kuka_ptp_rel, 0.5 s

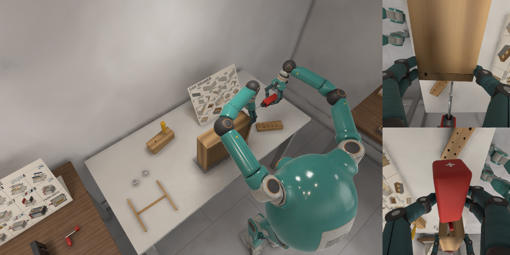R joints 103 55 -64 67 -69 94 23, 579 -166 272, -7 33 -94, -97 -25 -1, 34, tips 0 -21 142, 12 30 148, -12 30 148. L joints 123 44 -87 81 -68 89 73, 514 51 280, 0 0 -100, 98 20 0, 88, tips 0 53 146, 12 -52 147, -12 -52 146. Torso joints 452. Base. Camera -218 681 1403, 56 -22 -80, -38 -92 -2

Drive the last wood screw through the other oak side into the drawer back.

R: PTP_REL {A1 -0.03, A2 -0.35, A3 -0.03, A4 0.25, A5 -0.06, A6 -0.09, A7 -0.01}
R: GRIP(19.4)
L: GRIP(73.3)
